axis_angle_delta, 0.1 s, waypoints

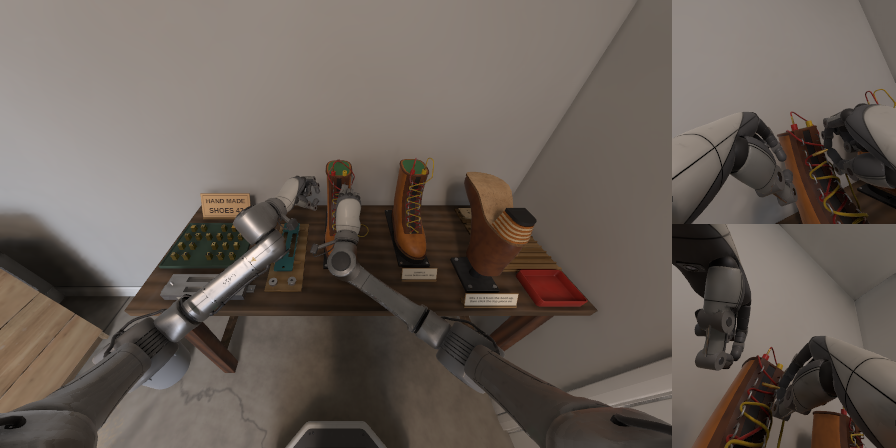R 724 -29 203, 98 -7 -21, 20 -10 98, 0, tips 18 44 123, 20 58 125, 7 49 67, -11 46 61. L 721 59 200, 54 -58 -62, -71 9 -70, 5, tips 17 -35 122, 18 -67 124, 7 -47 80, -11 -43 71. Base. Head 0 42. Camera 139 1 610, 74 0 -67, 0 -100 0

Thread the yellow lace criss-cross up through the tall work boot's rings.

right position: 0.0 -0.1 0.0; thumb: 0.1 0.6 -0.3; index: 0.1 -0.7 -0.4; middle: 0.0 0.0 0.0; ring: 0.0 0.0 0.1
left position: 0.1 0.0 0.0; gripper: 0.5; thumb: 0.1 0.0 0.0; index: 0.0 -0.1 0.0; middle: 0.0 0.1 0.0; ring: 0.0 0.0 0.0
base: 0.0 0.0 0.0
head: -0.8 -0.1
